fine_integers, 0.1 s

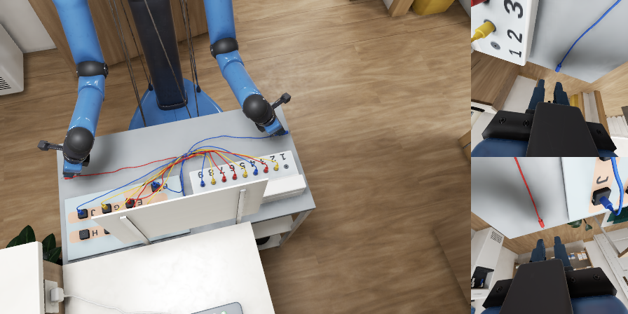R 517 -369 113, -4 -46 -88, 99 -12 2, 21. L 520 359 115, -4 48 -88, -98 -18 -6, 22. Base. Camera 1074 27 1248, -39 12 -91, 24 97 3
51728,-36897,11343,20757,18281,-4988,2102,51994,35855,11451,-21140,17418,4850,2151,0,0,0

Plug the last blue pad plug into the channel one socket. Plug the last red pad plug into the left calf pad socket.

50375,-36029,9582,19319,17855,-6392,2102,50811,35483,9560,-19998,16925,6424,2151,-17,1,-2
